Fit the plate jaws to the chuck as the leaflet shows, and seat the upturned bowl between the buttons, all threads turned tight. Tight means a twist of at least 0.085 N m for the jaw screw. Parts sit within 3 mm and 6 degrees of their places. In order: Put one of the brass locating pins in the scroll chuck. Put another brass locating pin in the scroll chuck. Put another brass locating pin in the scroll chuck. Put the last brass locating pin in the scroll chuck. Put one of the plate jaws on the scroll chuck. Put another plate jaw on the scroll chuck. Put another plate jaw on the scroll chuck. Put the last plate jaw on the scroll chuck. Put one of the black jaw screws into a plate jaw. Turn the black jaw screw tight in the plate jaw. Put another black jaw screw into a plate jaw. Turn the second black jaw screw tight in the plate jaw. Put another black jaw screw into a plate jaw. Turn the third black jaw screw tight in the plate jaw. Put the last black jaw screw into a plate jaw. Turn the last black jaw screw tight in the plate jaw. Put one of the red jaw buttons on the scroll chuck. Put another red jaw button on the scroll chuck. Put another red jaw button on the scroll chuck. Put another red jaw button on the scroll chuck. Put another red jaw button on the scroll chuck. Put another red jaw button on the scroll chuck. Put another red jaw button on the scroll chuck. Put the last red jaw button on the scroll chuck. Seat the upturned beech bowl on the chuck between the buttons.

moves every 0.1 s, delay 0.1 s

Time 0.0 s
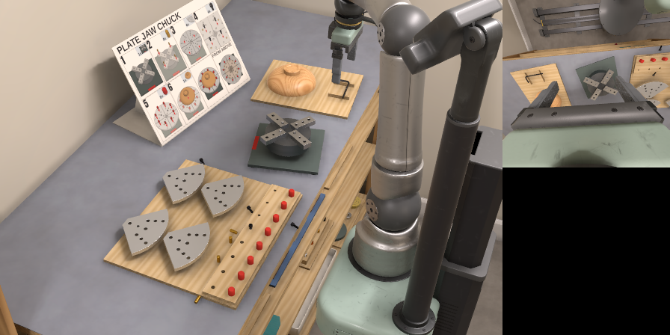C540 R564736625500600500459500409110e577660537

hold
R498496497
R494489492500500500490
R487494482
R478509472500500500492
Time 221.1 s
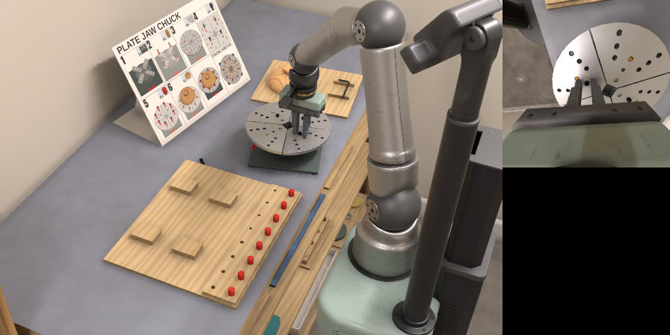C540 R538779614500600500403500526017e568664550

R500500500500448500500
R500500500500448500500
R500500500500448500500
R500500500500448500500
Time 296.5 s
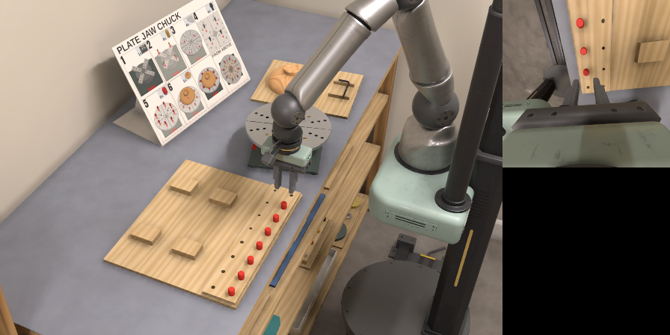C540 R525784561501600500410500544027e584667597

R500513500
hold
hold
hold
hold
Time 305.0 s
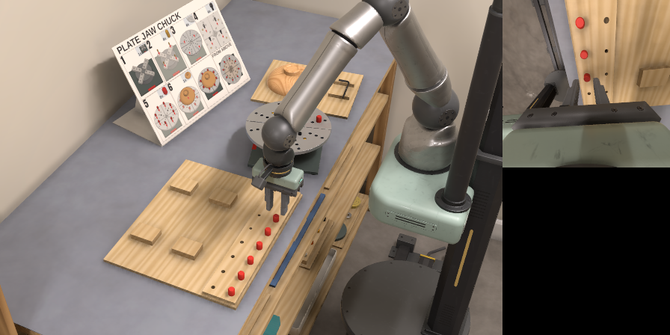C540 R520788550501600501410500544027e577672591

hold
hold
R500507501
R500515501
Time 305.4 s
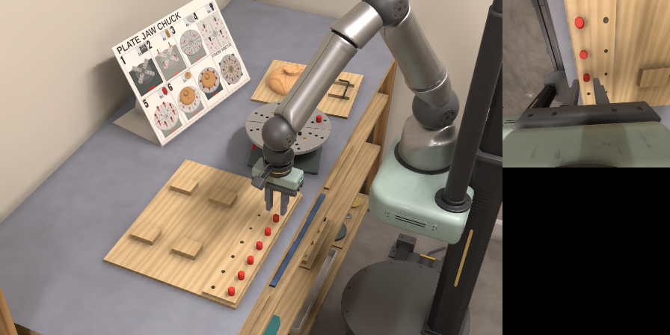C540 R520788550500600500410500544027e577672591

R500517501
R500513500
R500507500
hold
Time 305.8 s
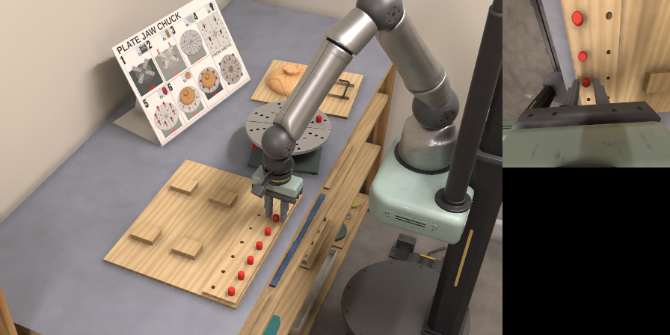C540 R520794550500600500410500544027e574674590

hold
R500500500499500500473
hold
hold
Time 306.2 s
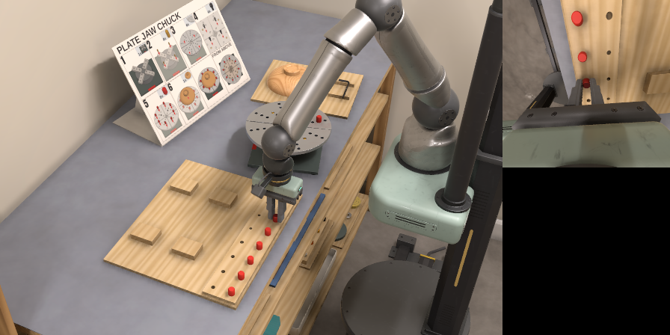C540 R520795550500600500410500544014e573674590

hold
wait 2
R500489500
R500476500
R500463500
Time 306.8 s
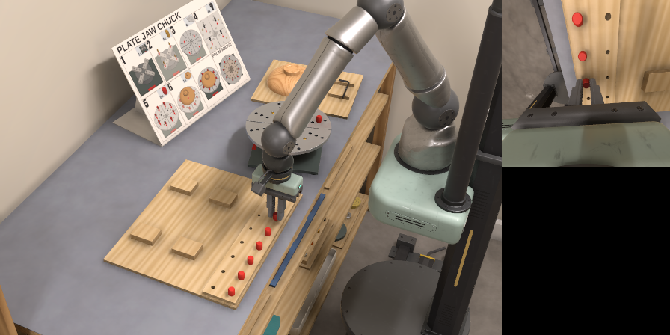C540 R520791550500600499410500544014e574673590

R500455501
R501454509
R501460520
R501475534
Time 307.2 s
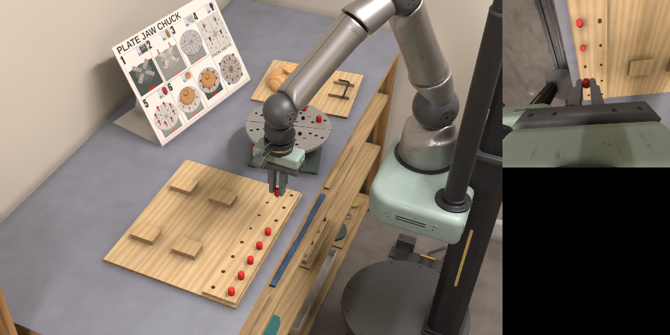C540 R520772553500600499410500544014e584667595

R502490545501500500500
R503498550
R503500550
R502499550
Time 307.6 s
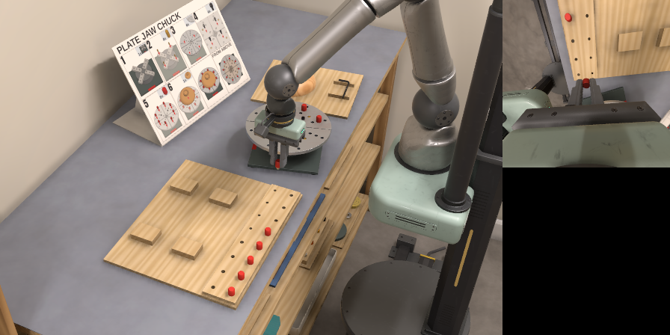C540 R522768573500600500410500544014e593663602

R502499550
R503500550
R503500550
R503499550
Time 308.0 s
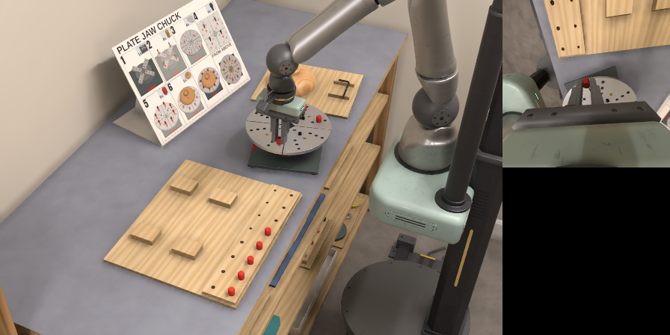C540 R523768598500600500410500544014e599661609

R503499551
R502499550
R502499550
R503499550
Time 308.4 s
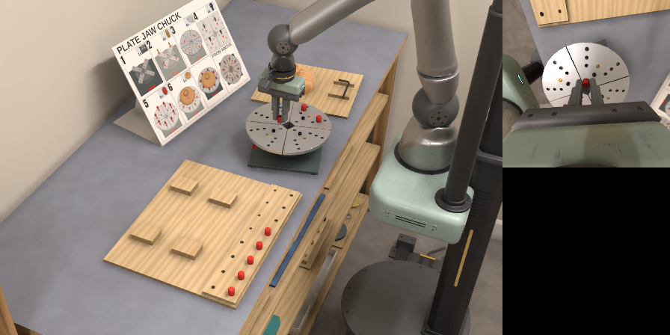C540 R524767620500600500410500544014e601660613

R503500550
R503502549
R502505545
R501512529
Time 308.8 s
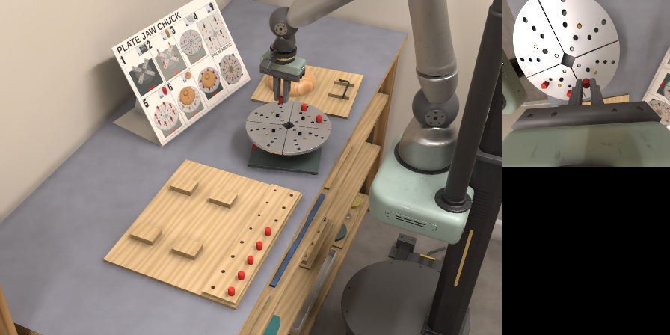C540 R525768639500600500410500544014e599661616

R501516513
R500511504
R500504501
hold
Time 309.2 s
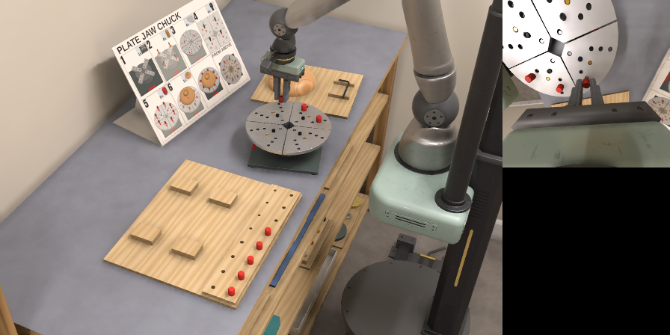C540 R526773645500600500410500544014e595662618

hold
hold
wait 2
R500506500
R499511501
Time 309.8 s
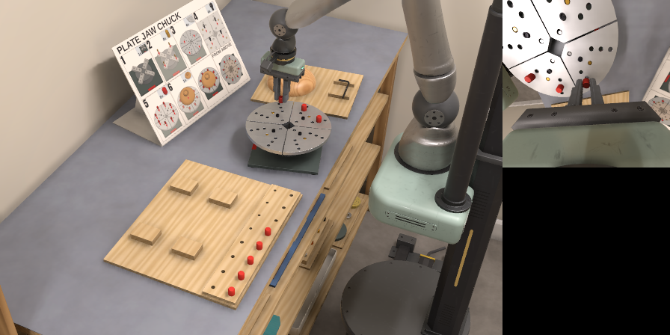C540 R526774645500600500410500544014e595662619

R499512501
R500509500
R500506499
hold
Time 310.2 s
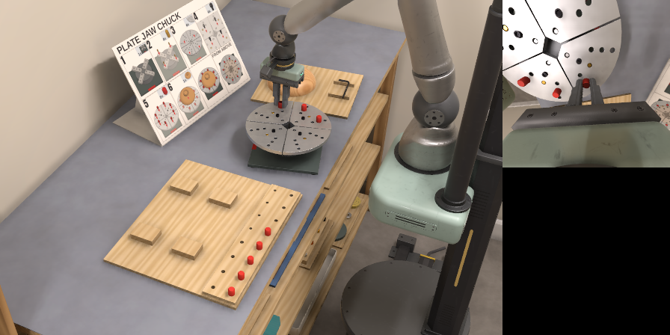C540 R526778645500600500410500544014e592663619

hold
R500500500500500500510
hold
hold
hold
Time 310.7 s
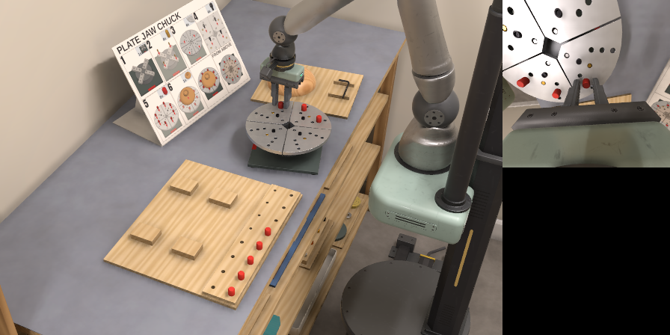C540 R526778645500600500410500544024e592663619

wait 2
R500489499
R499479495
R498480478
R496488460
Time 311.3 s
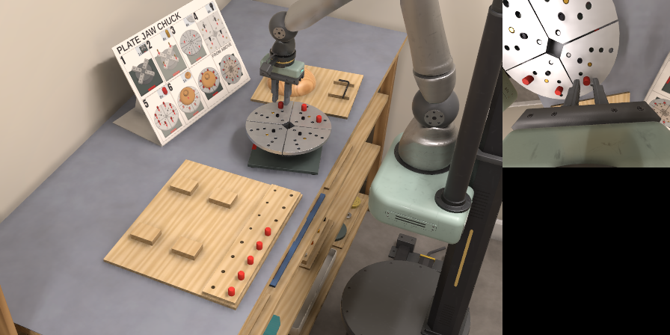C540 R525773644500600500410500544024e595662618

R496496451
R496500450
R495502449
R495502449
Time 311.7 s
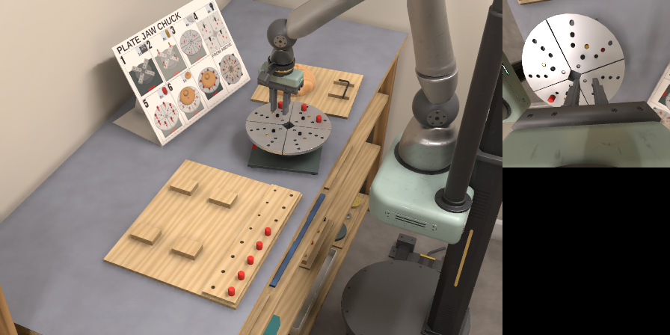C540 R523770622500600501410500544024e598661612

R495502449
R495501448
R495501449
R495502449499500500503
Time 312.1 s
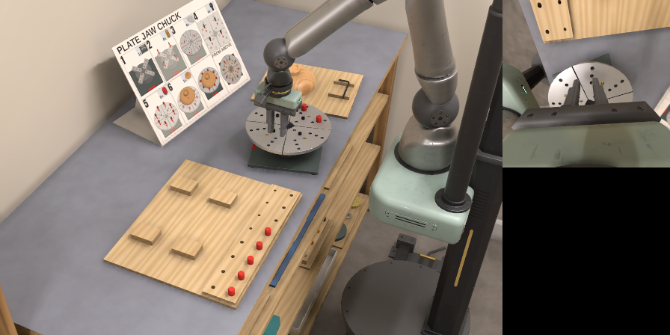C540 R521771602500600501410500544024e596662609

R496502448
R495502448
R495502449
R495502450
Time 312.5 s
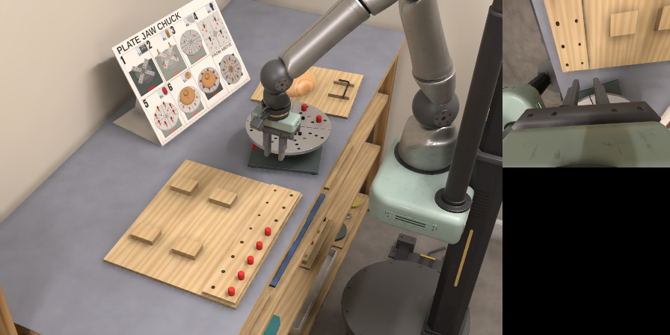C540 R519772579500600500410500544027e591664603

R496501449
R495502448
R495503449
R496507452
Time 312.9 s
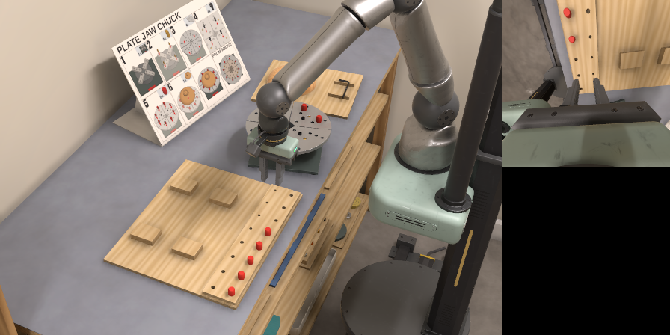C540 R517772556500600500410500544027e584667595

R497520462
R497533475
R498533488
R500525496
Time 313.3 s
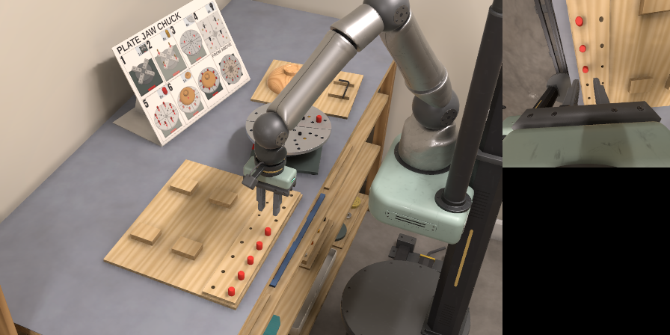C540 R515781539500600500410500544027e576674586

R500513500
R500504501
hold
hold
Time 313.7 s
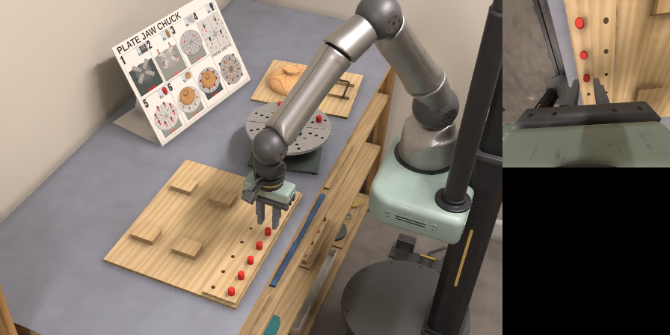C540 R515788538500600500410500544027e573676584

hold
R500507500
R500514501
R499516501
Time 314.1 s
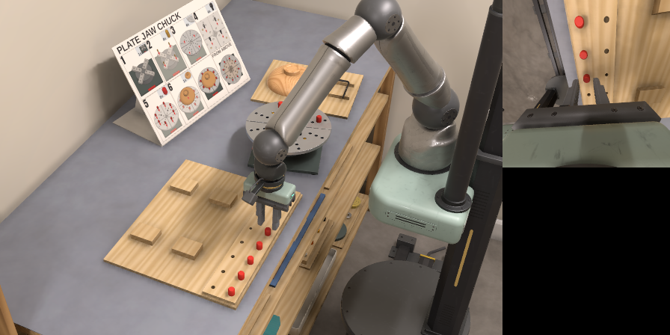C540 R515790539500600500410500544027e572677584

R500514501
R500508500
R500502500
hold
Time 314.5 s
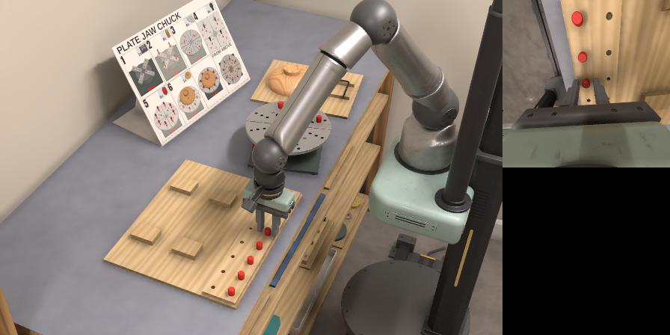C540 R515795539500600500410500544027e570679582

R500500500500500500473
hold
hold
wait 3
R500489501
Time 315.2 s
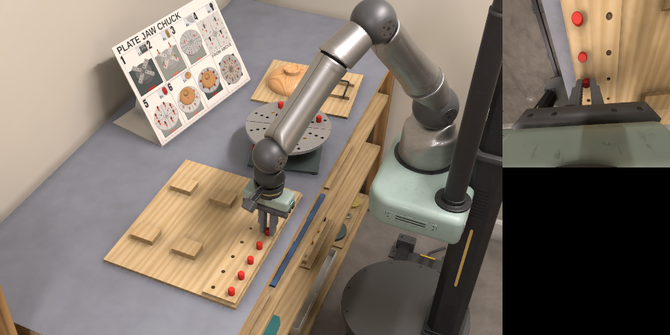C540 R515795539500600500410500544014e570679582

R502478504
R507474516
R513476530
R517479539
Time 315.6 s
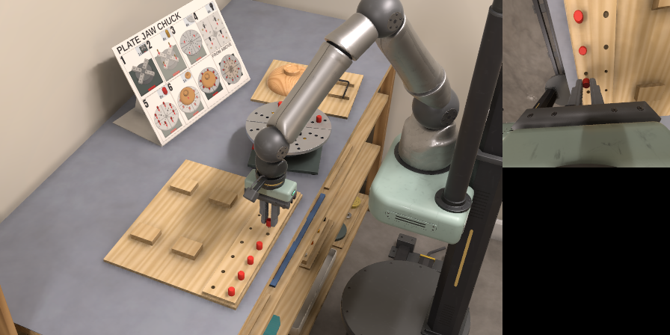C540 R516787542500600500410500544014e575674586

R519483542
R519486543
R519486544
R519485544
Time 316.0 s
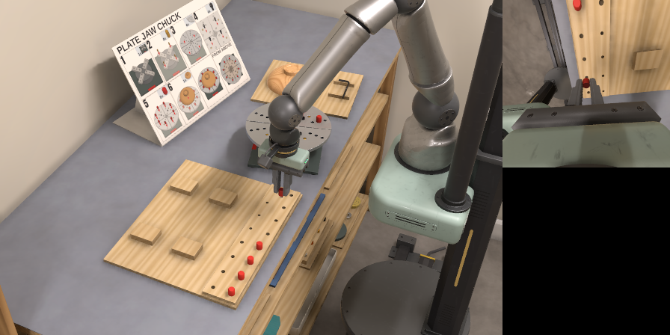C540 R526778562500600499410500544014e591664599

R519485544
R520486543
R519486543
R519486544
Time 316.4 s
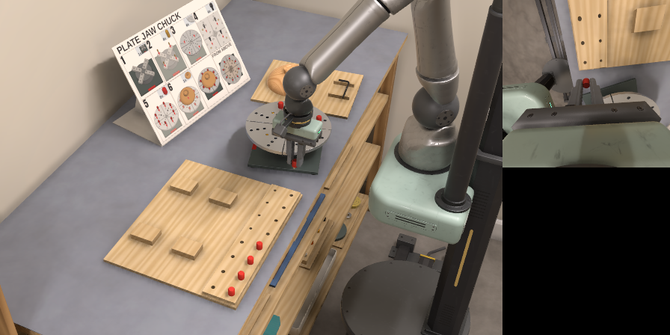C540 R533773579500600499410500544014e602660605

R519486544
R520485543
R519487543
R517499539
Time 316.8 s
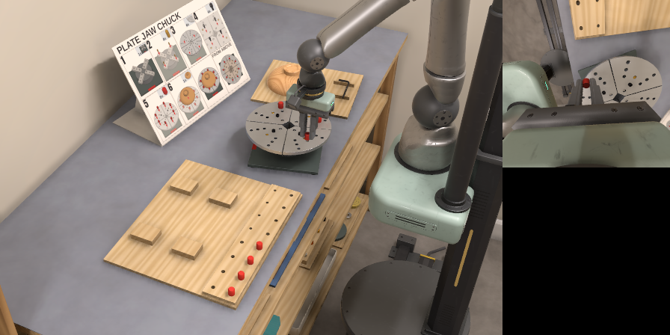C540 R542766599500600499410500544014e617658610

R514512533
R509519520
R503519507
R500512501
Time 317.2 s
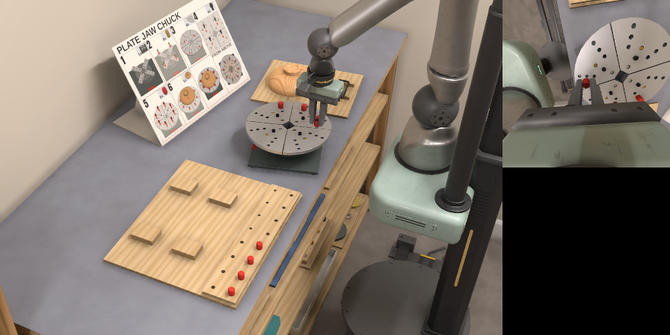C540 R548769612500600499410500544014e622658611

hold
hold
hold
hold
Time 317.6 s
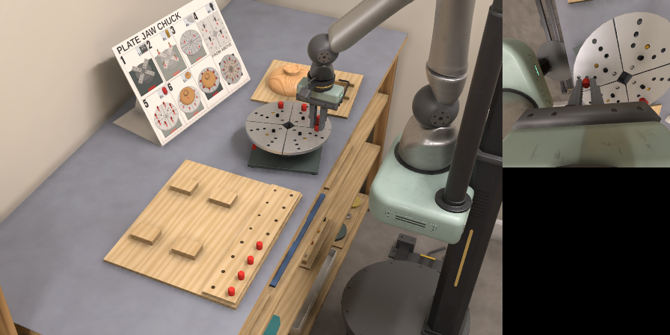C540 R548773613500600500410500544014e620658611

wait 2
R499506500
R499512501
R499512501
R500509501
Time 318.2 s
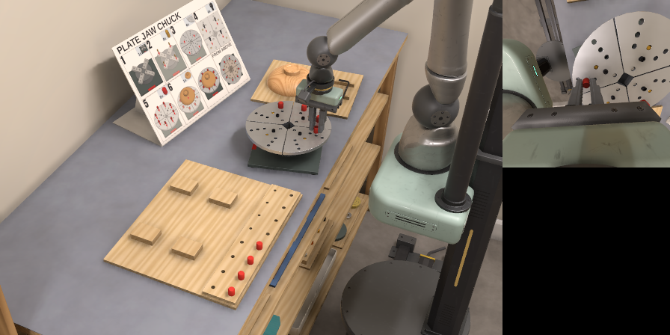C540 R548775613500600500410500544014e617658611

R500508500
hold
hold
R500500499500500500510
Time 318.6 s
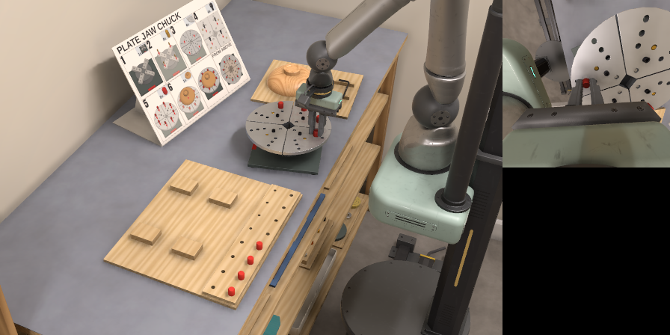C540 R548778613500600500410500544014e615658611

hold
hold
hold
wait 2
R499488500
